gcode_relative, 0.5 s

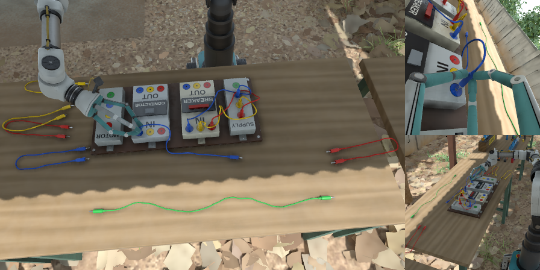R 645 -346 87, 45 82 -36, 89 -40 20, 7, tips 0 -15 199, 6 4 198, -6 4 198. Base. Camera 1069 -156 876, -44 2 -90, 8 100 -2

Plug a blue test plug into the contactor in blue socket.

G91 G1 X-6.4 Y-11.7 Z-1.2 A0.0 B0.0 C0.0 S0.0
M100 (thumb) 0.0 1.9 -0.9
M100 (index) -1.1 -0.8 -0.3
